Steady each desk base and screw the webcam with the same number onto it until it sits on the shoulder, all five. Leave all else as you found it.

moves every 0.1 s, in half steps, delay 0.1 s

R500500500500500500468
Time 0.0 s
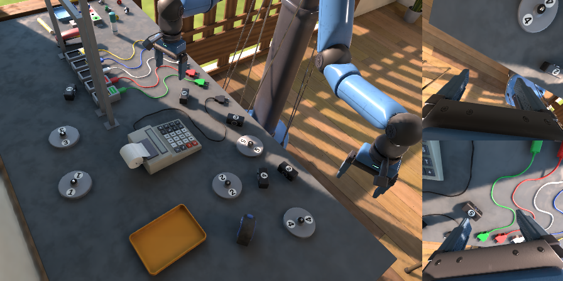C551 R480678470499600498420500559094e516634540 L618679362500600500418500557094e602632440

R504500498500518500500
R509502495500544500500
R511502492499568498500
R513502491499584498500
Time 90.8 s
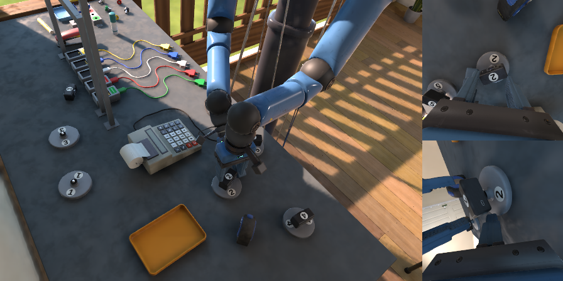C551 R541697376535558426474582551000e520647497 L530685370500600499420500440054e587636424

L500502496503384501500
L500502496500384500500
L500504496500384500500
L501504497500384500500
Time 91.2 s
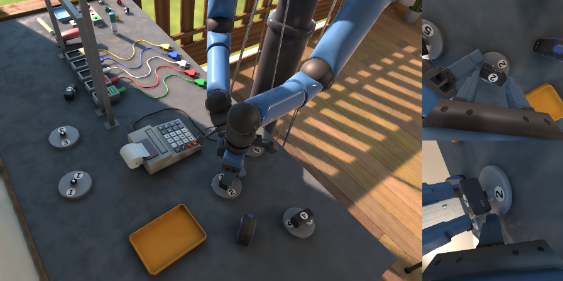C551 R541697376535558426474582551000e520647497 L530686369500600499497499400054e588636424

L501502497502384499500
L500502496503384501500
L500502496500384500500
L501502497500384500500
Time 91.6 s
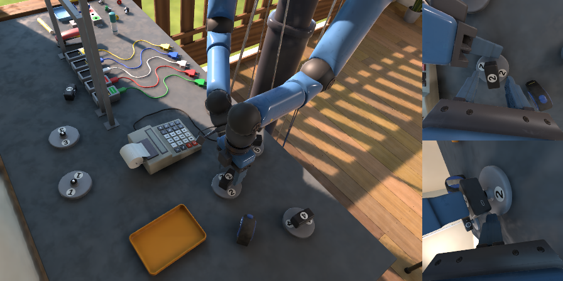C551 R541697376535558426474582551000e520647497 L530686369500600500576500435054e588636424

L499502498500384500500
L498502496500382500500
L498502496501384502500
L500502496501384502500
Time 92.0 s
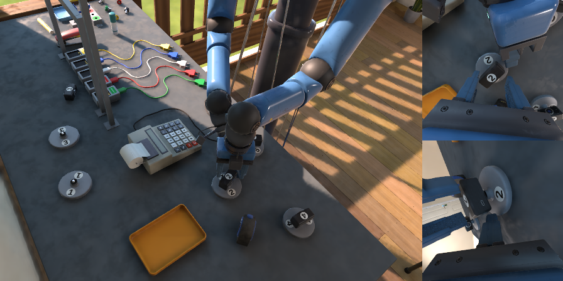C551 R541697376535558426474582551000e520647497 L530685370500600500598500519054e588636424

L500502496500384500500
L498502496500384500500
L499502498500384500500
L499502498501384502500
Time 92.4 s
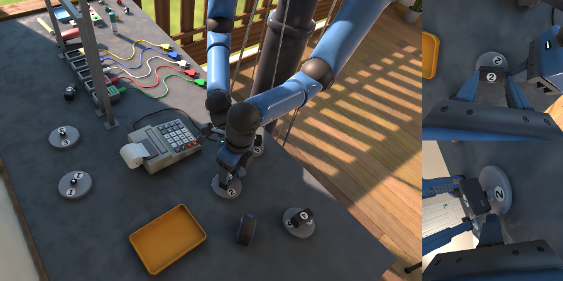C551 R541697376535558426474582551000e520647497 L530685370500600499546500589054e587636424

L498504496501384502500
L500506496500384500500
L500510496500386500500
L498526496500424500500
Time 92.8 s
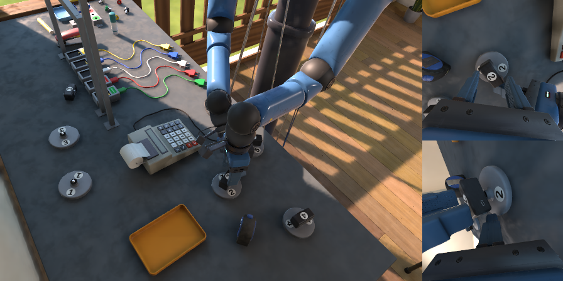C551 R541697376535558426474582551000e520647497 L530687370500600499453501588054e588636424

L500540496502472499460
L500532496502496499460
L500512496501500502460
hold
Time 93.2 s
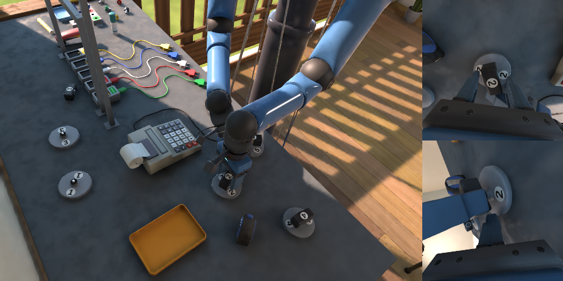C551 R541697376535558426474582551000e520647497 L530692370500600500448500585054e588636424

L501502497500500500500
L499504498500500500490
L500504500502502499471
hold
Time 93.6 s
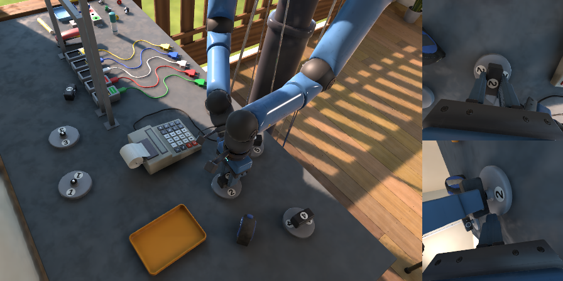C551 R541697376535558426474582551000e520646497 L530692370500600500448500586032e588636424

L498502496500500500500
hold
L500502496
hold
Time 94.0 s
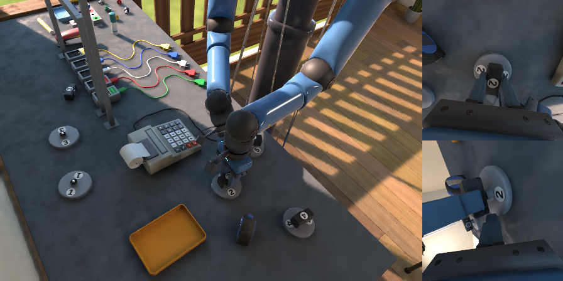C551 R541697376535558426474582551000e520647497 L530692370500600500448501586028e588636424

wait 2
L499502498500550500500
L502500499500600500500
L502500499502616499500
L501500497502616499500
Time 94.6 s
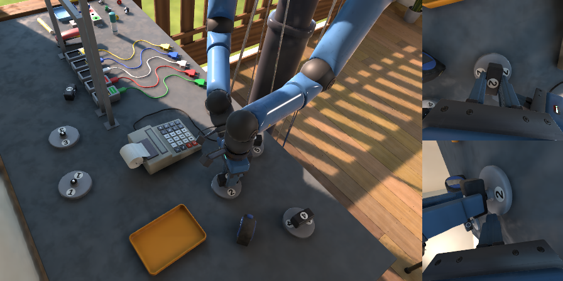C551 R541697376535558426474582552000e520647497 L530692369500600499494501600028e588636424

L501500497502618499500
L501500497502618499500
L499500498502618499500
L499500498502618499500
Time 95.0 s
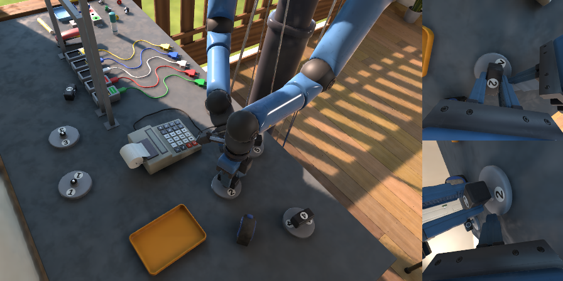C551 R541697376535558426474582551000e520647497 L530692369500600499582501558028e588636424

L499500498502618499500
L499500498501618497500
L499500498501618497500
L500500500502618499500
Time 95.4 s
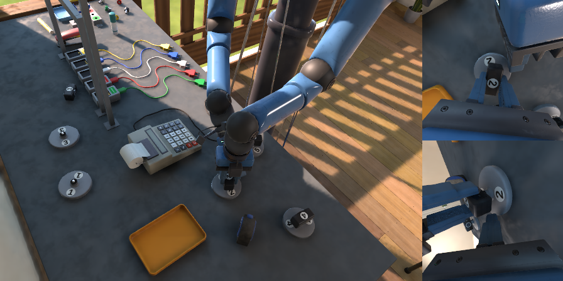C551 R541697376535558426474582551000e520647497 L530692369500600499599500483028e588636424

L498500501502616499500
L498500501501616497500
L498500501501618497500
L500500500500618500500
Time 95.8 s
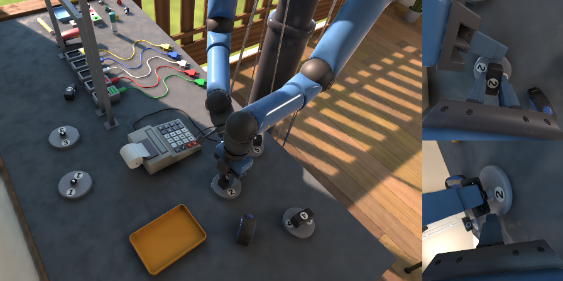C551 R541697376535558426474582552000e520647497 L529692369500600500548500412028e587636424

L501500502500618500500
L501500502501618497500
L501502502501618497500
L501502502501618497500
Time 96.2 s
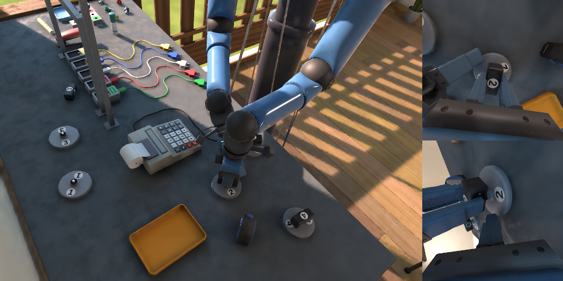C551 R541697376535558426474582551000e520647497 L529692369500600500461499408028e587636424

L501500502499618498500
L503500501500618500500
L503502501502618499500
L503502501501618497500
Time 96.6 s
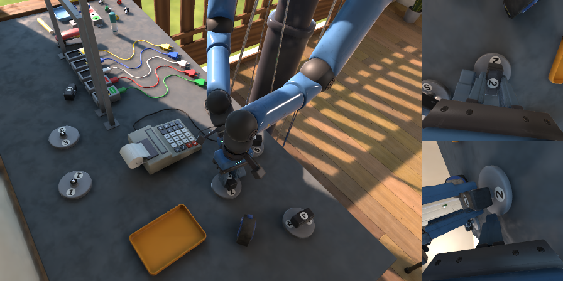C551 R541697376535558426474582551000e520647497 L529692370499600500401499484028e588636424

L503502501499618498500
L502500499500608500500
L502502499502568499500
hold
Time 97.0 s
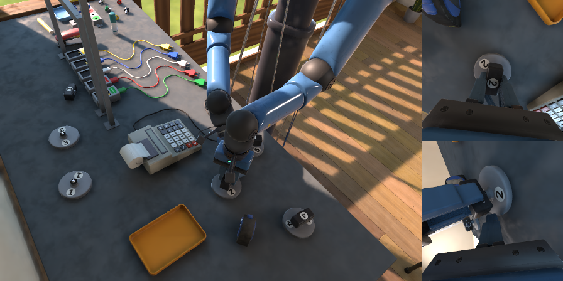C551 R541697376535558426474582551000e520647497 L530692370500600499414500552028e588636424

hold
hold
L501502497
hold
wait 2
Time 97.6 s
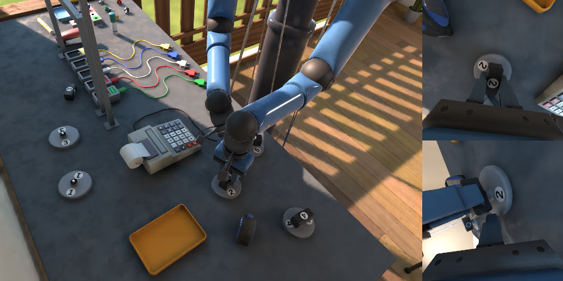C551 R541697376535558426474582551000e520647497 L530692370500600500417500556028e588636424

hold
hold
hold
hold
L500502496500500500526
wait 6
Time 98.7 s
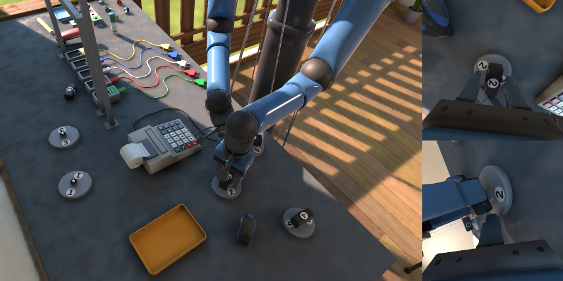C551 R541697376535558426474582551000e520647497 L530692370500600500417500555054e588636424

hold
L499496498500490500500
L498474496500446500500
L500460496502404499500
